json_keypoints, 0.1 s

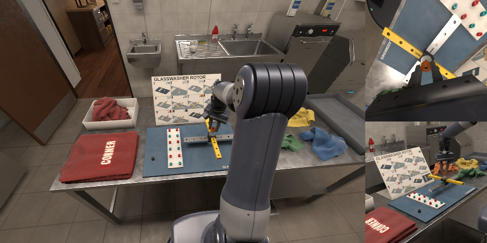R 516 -59 149, 0 0 -100, 59 81 0, 25. Base. Head -6 45. Camera 22 145 706, 70 -7 -71, -10 -100 0
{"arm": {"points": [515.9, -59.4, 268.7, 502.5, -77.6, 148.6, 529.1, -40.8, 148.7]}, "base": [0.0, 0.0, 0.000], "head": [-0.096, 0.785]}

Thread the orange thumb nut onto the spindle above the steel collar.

{"arm": {"points": [516.1, -59.3, 268.3, 510.0, -67.5, 148.3, 522.0, -50.9, 148.3]}, "base": [0.0, -0.1, 0.000]}
